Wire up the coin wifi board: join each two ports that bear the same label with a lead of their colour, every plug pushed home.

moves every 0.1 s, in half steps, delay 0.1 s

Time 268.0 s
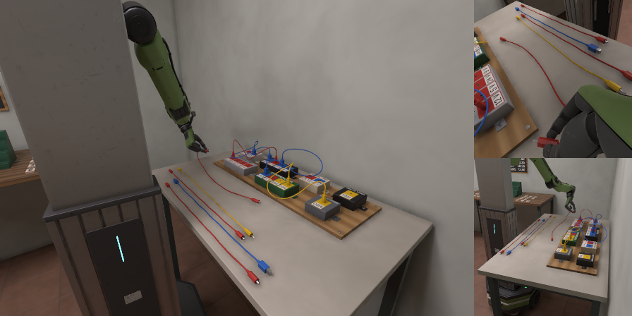C521 R453598540571566524484549414000t515539623i517562627m507544564r490538558e440537484

R484520444557500510500
R490506445563504516500
R500488456567506522500
R508472473569506527500
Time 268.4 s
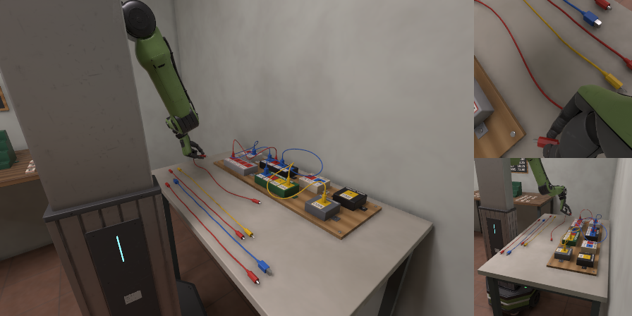C521 R451600530567555550477579443000t515539623i517562627m507544564r490538558e456541458

R515466487568504533500
R510470492559500540500
R506480492548496544500
R501492483538494548500
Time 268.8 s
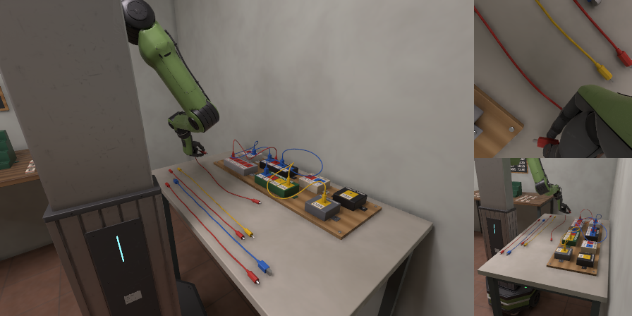C521 R453594528558544569458588479000t515539623i517562627m507544564r490538558e473533446

R499502473525492551500
R501504468516492551500
R503502469507492552500
R501486483500490553500
